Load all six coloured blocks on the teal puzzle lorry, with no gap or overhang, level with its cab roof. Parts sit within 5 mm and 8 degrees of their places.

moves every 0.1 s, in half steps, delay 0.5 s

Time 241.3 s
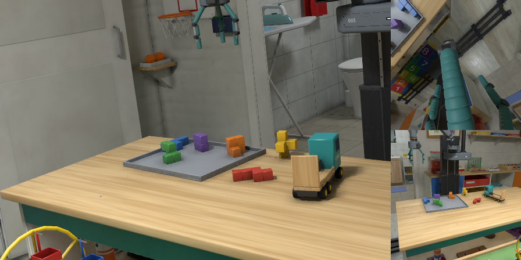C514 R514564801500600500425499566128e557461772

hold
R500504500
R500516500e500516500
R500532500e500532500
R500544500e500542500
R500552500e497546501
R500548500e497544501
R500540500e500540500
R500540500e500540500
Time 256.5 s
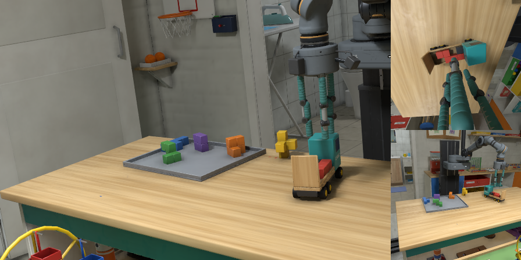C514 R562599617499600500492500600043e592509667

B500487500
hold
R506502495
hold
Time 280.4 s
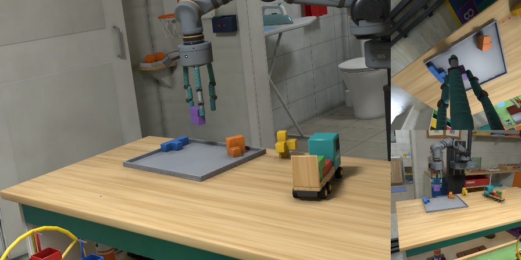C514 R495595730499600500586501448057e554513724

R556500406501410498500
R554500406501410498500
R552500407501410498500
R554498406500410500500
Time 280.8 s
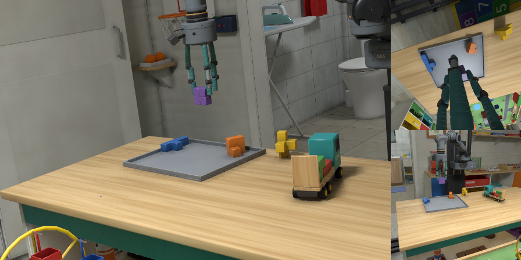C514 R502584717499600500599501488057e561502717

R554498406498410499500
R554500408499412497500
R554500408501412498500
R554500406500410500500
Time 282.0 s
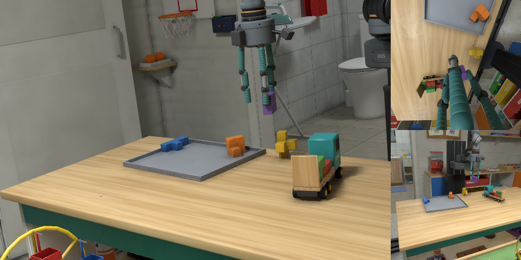C514 R537584657499600499466500594057e587490683

R549508410501414498500
R544520417500422500500
R533548439497444501500
R521574465498466499500
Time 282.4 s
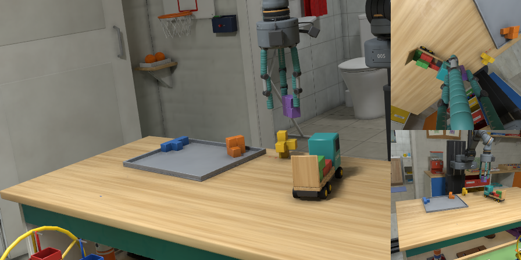C514 R549584637499600499415499552057e593491673

R509584486498484499500
R499578496
R497552501
R499526502
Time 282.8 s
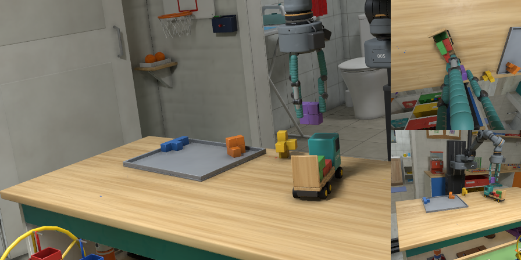C514 R559589620499600500400499499057e595497663

R499508502
R499504502
hold
hold
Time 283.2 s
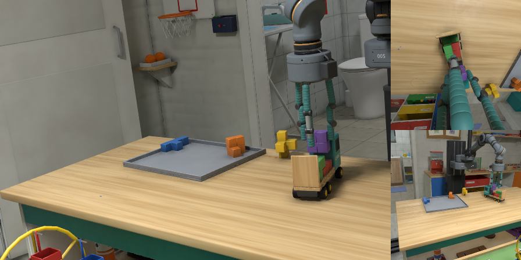C514 R560605618500600500400500492057e594504659

R500500500
hold
hold
hold
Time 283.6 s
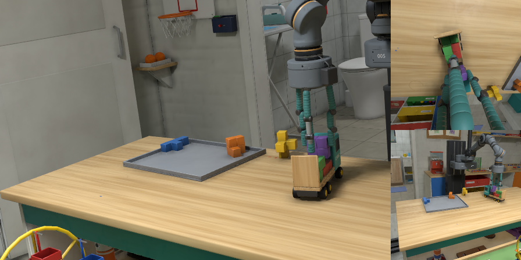C514 R560606618499600499400499492057e593504659

R503500505
R503502505
R501506503
R501508503
R501510503
R501508503
R501506503
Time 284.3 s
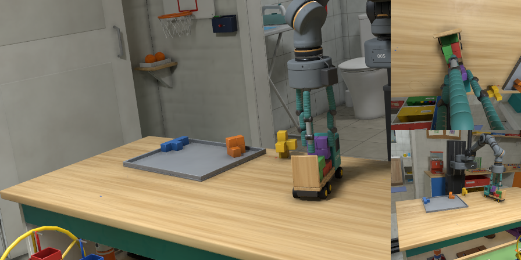C514 R560607619499600499400499492057e594504659

hold
hold
R500502500500498500515
R500502500500500500514
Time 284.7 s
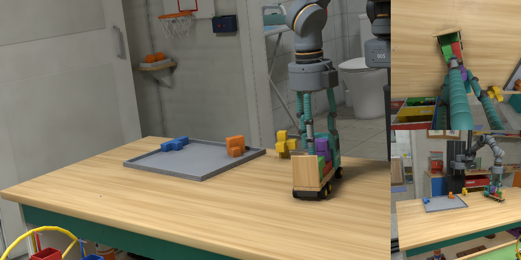C514 R561609619499600499400499492057e593505659

R500502500500500500500
R500500500
R500498500
R500492500
R500484500
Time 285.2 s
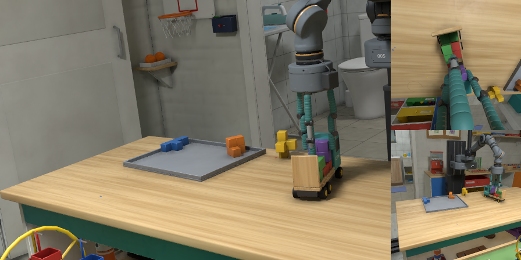C514 R561609619499600499400499492064e593505659

R500472500
R500464500
R500470500
R500482500
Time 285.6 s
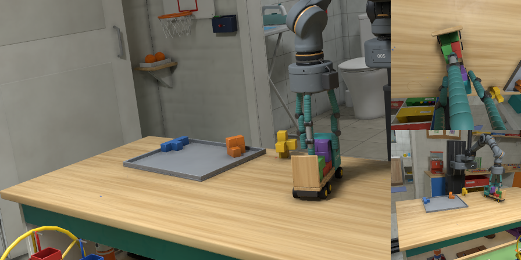C514 R561609619499600499400499492072e593504659

R500492500
hold
hold
hold
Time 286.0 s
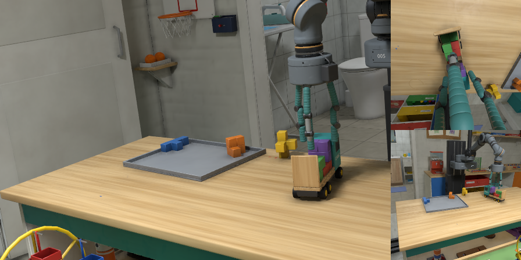C514 R561603619499600499400499492072e595501660

R499494502500500500477
R497486510
R493474537
R487468569500498500500
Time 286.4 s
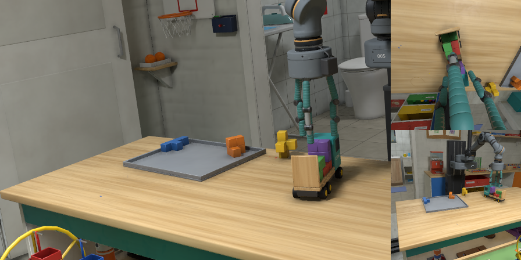C514 R561601619499600499400499492072e595501661

R481472601
R477482621501496498500
R475492628
R474498630503496499500
R476504631503496499500
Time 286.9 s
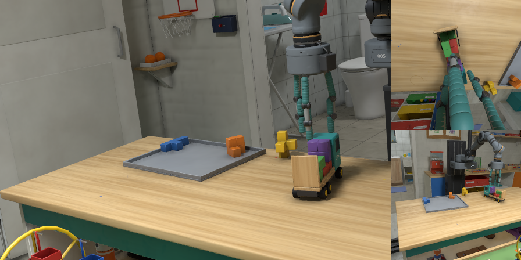C514 R560597624499600499400499492056e595495666

R477512629503496499500e482484564
R477528623
R481542609503498499500
R487554577503498499500
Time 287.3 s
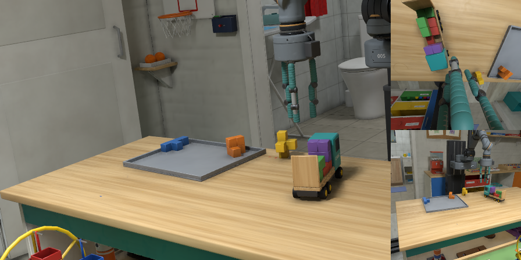C514 R554594650499600498401499489049e592485683

R490558545
R497544518
R501522504
R502508501
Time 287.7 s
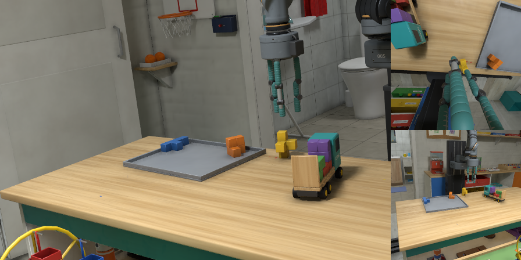C514 R549598677499600499401499487049e586483696

hold
hold
hold
R497510497
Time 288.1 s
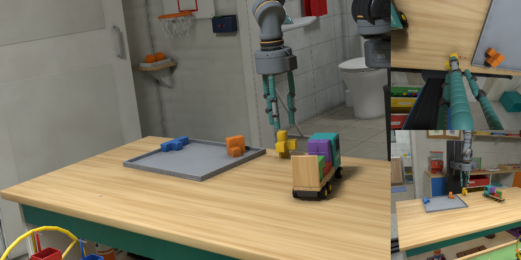C514 R547608686500600499401500486049e580487697

R495522494
R497534495
R499538497
R498528499
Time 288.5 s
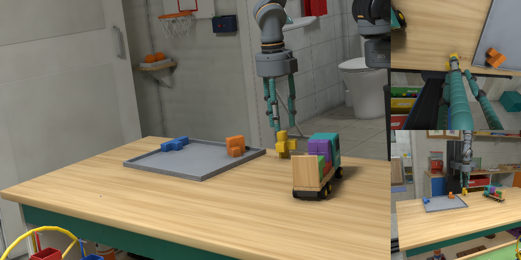C514 R547609686500600500401500486049e580487697

R498516499
hold
hold
hold
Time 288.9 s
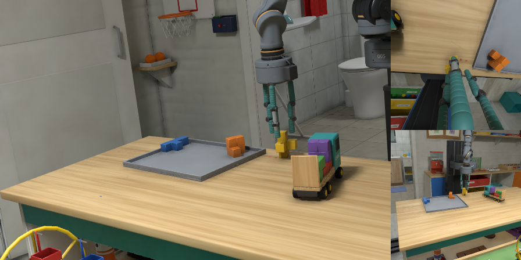C514 R547615685500600500401500486049e576491695

R502500501502500501474
hold
hold
hold
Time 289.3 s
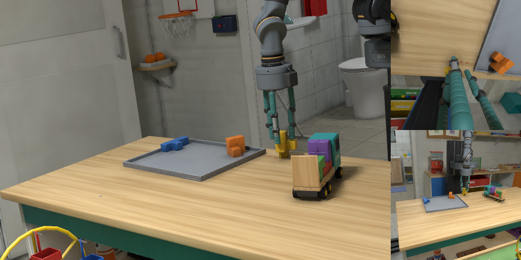C514 R546617685500600500401500486049e575493695

hold
hold
hold
hold
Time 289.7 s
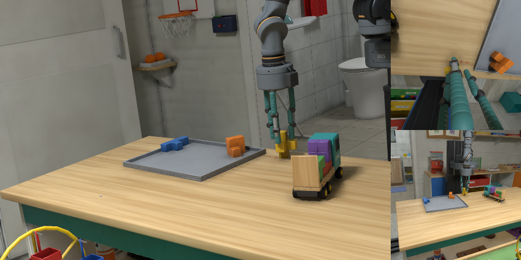C514 R547617685499600501401499486038e575493694

R500496500500500500490
R500492500
R500482500
R500468500
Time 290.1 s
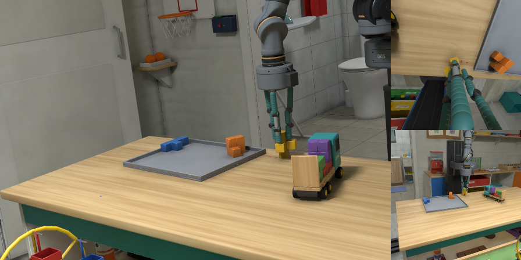C514 R547617685499600501401500486029e575493694

R500466500
R500476500
R500488500
R498494499
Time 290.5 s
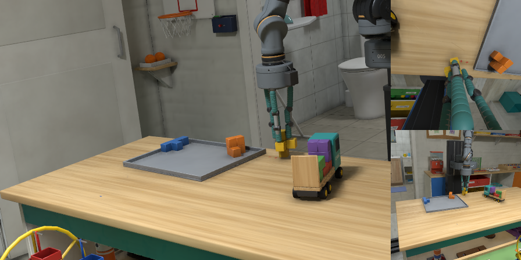C514 R547616685499600501401499486028e576491695

hold
hold
hold
R500486500
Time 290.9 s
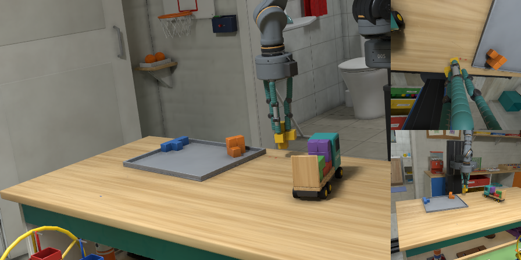C514 R547610685499600501401499486028e579488696

R500468500
R500434500
R500406500
R500388500
R502388494
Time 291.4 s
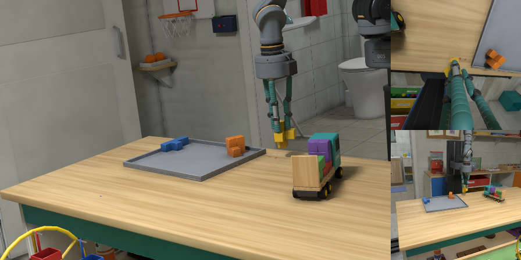C514 R547610685500600501401500486028e580487696

R503410471
R504438445501502498500
R508470413501504498500
R511490390
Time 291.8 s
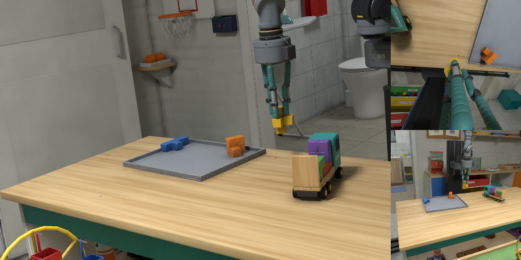C514 R546594685499600500401499486028e590479701

R511500378500502500500
R511500376499504502500
R511500378497504501500
R510500380
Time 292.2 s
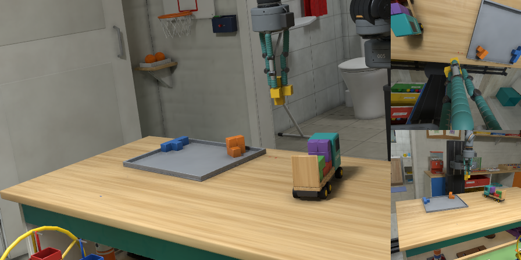C514 R547576677499600500401499487028e595477698

R512500378497502501500
R512502380497504501500
R510516394
R506534414497502501500
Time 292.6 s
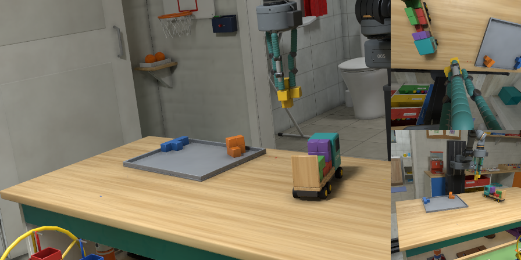C514 R550576651500600502401500490028e594484683

R502564446
R500588473
R499592491
R498578499
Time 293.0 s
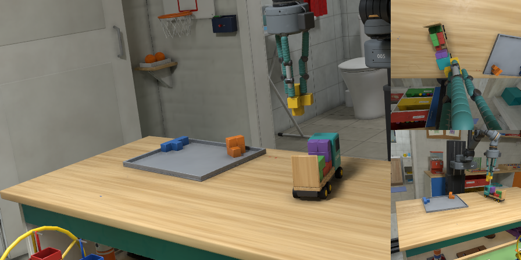C514 R553576626500600501400500492028e592496667

R499550504
R499524504
R499510502
hold
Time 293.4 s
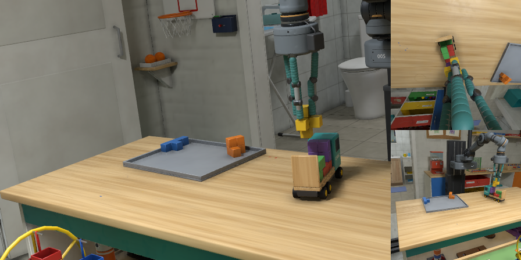C514 R554591616500600501400500493028e590506659

hold
R500500500
hold
hold
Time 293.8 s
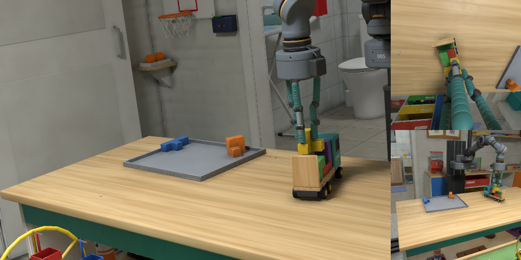C514 R554600616499600500400499493028e590508659

R502500501
R505500504
R509502505
R507504504
R506508502
R502510501
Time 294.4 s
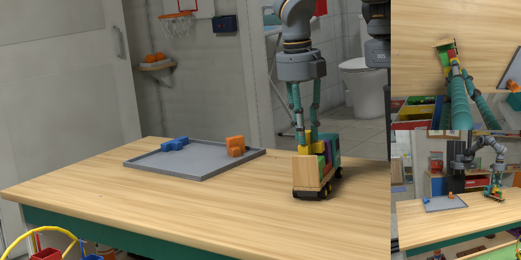C514 R554601616499600500400499493028e590508659

R500510500
R500510500
R500510500
R500510500
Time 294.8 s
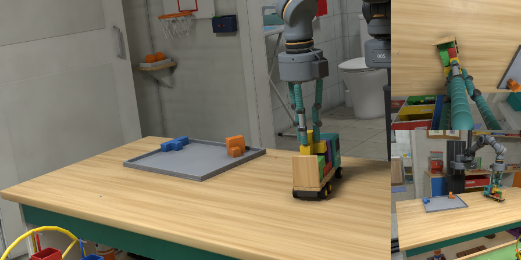C514 R555602616499600500400499493028e591507659

R500510500
R500510500
R500508500
R500508500
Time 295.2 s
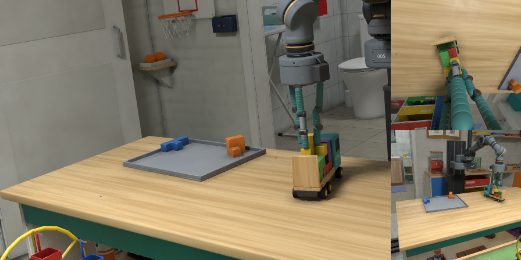C514 R555604616499600500400499493028e590508658

R500510500
R500512500
R500510500
R500506500
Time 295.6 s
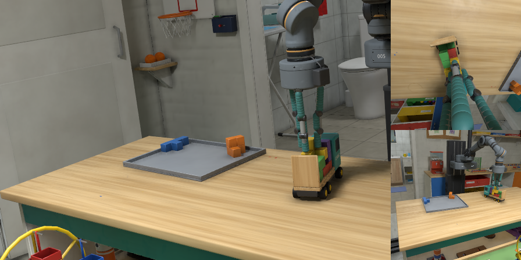C514 R555606616499600500400499493028e590509658

hold
hold
R500502500500500500515
R500502500500500500514
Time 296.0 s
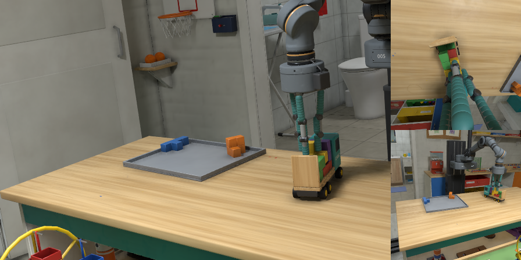C514 R555608616499600500400499493028e590510657

hold
hold
hold
hold
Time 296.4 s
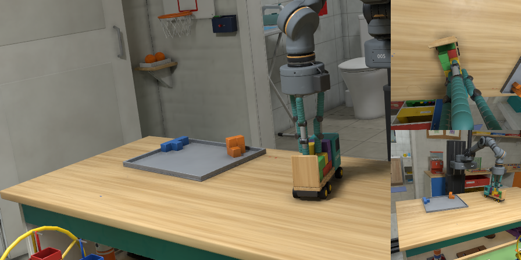C514 R555609616499600500400499493030e590510657

R500496500
R500488500
R500478500
R500466500
R500466500
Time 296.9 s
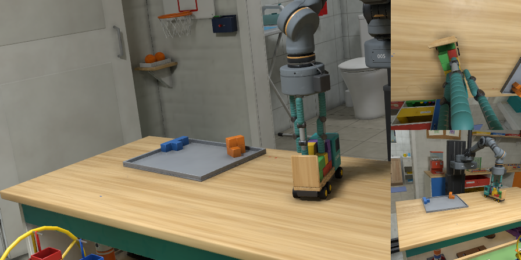C514 R555609616499600500400499493044e590510657

R500474500
R500486500
hold
hold
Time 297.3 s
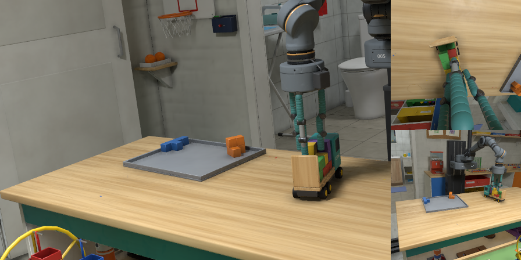C514 R555606616499600500400499493043e590508658

hold
R499494502500502500535
R498488508
R487482529499508502500
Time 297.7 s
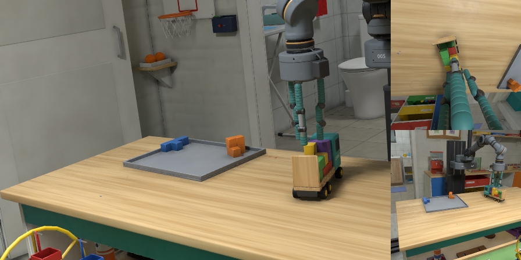C514 R555601616499600500400499493043e591506659

R472480556497514503500e498464535
R458486583495522503500e490458553
R448494601493526502500e482458566
R442498612494528505500
R442498612494528505500
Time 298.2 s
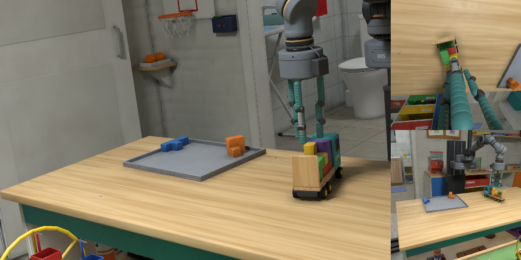C514 R555599617499600500400499494050e591504661

R445498611494530505500
R443500610496530505500
R443500610496528505500
R443500610496528505500
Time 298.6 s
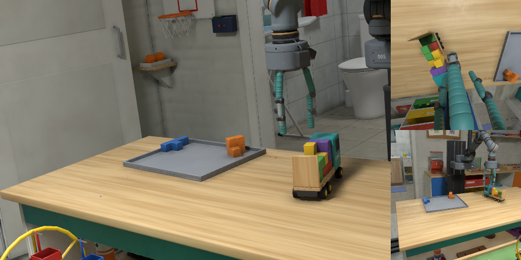C514 R545597636496600496401497511078e587495674

R442498612496530505500
R442500612496530505500
R442500612498528508500
R444504608498528508500
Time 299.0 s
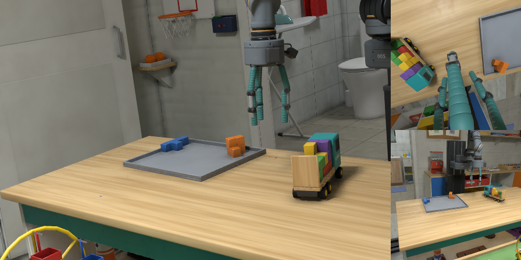C514 R532597660491599493406494532078e582490689

R456520589498522506500
R467542567499516504500
R481560536501510504500
R491564514
